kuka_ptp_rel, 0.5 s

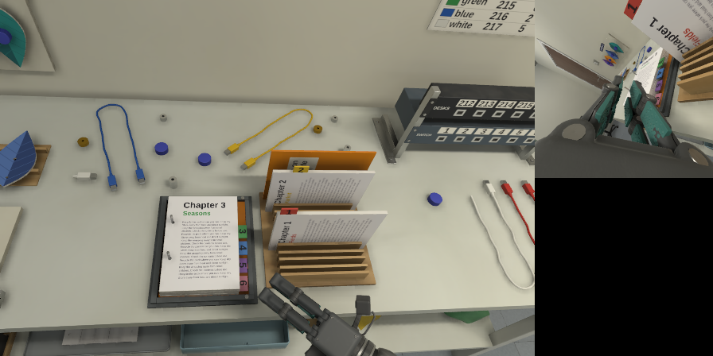R joints 100 48 40 125 56 -36 84, 529 -1 911, 2 100 -4, 27 -4 -96, 15. Torso joints 638. Camera 306 -67 1522, 53 29 -80, 60 -79 11

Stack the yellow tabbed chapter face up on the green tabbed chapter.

PTP_REL {A1 10.72, A2 -3.13, A3 -5.48, A4 -7.46, A5 -16.88, A6 -12.41, A7 5.58}
